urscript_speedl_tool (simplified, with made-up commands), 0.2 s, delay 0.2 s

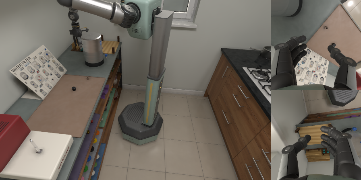R -109 501 1764, 0 100 1, -15 1 -99, 25, tips 0 -23 145, 23 21 147, 0 21 146, -23 20 146. L -449 579 1216, -1 100 -1, 49 0 -87, 57, tips 0 42 145, 23 -33 147, 0 -33 147, -23 -32 147. Base. Camera 1723, 2 66 75, 100 -3 0

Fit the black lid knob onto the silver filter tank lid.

right: speedl(in_tool([0.000, 0.000, 0.000, 0.00, 0.00, 0.00]), a=5)
right: rq_move(204)
right: set_thumb([0.000, 0.000, 0.000])
right: set_index([0.000, 0.000, 0.000])
right: set_middle([0.000, 0.000, 0.000])
right: set_ring([0.000, 0.000, 0.000])
left: speedl(in_tool([-0.135, 0.134, 0.195, -0.02, 0.02, -0.38]), a=5)
left: rq_move(157)
left: set_thumb([0.000, 0.009, 0.000])
left: set_index([0.000, -0.010, 0.003])
left: set_middle([0.000, -0.008, 0.003])
left: set_ring([0.000, -0.008, 0.003])
set_base([0.000, 0.000, 0.00])
